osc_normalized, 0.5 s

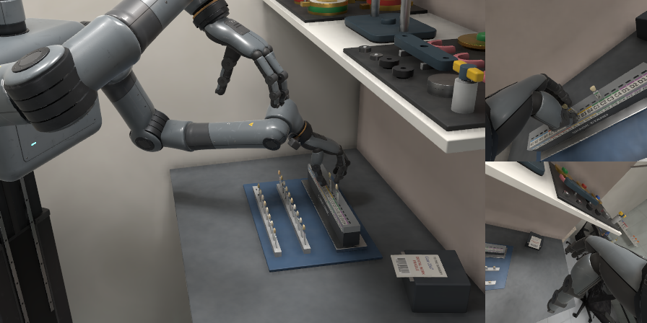R 496 95 469, 0 0 -100, 100 0 0, 96, tips 17 -13 122, 29 106 123, 6 107 125, -18 107 121. L 536 487 107, 8 5 -100, -81 -58 -9, 25, tips 23 -29 124, 25 -64 124, 6 -76 125, -15 -76 121. Base. Camera 890 -783 804, -38 81 -44, 91 41 -4

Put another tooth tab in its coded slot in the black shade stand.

[0.000, 0.000, 0.000, 0.000, 0.000, 0.000, -1.00, 0.000, 0.000, 0.000, 0.000, 0.000, 0.000, 0.000, 0.000, 0.000, 0.000, 0.000, 0.000, -0.326, -0.055, 0.229, 0.000, 0.000, 0.000, 0.50, 0.001, -0.008, -0.002, 0.000, 0.000, 0.000, 0.000, 0.000, 0.000, 0.000, 0.000, 0.000, 0.000, 0.000, 0.000]
